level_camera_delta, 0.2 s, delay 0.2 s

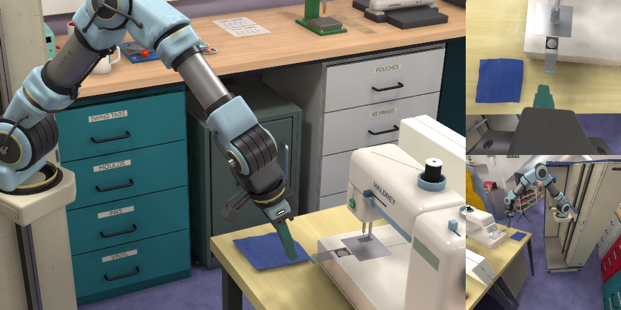R 108 799 1193, 32 94 12, 33 0 -94, 0. Camera 874, 0 45 90, 100 0 0

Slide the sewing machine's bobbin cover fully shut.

R526518499500500500500
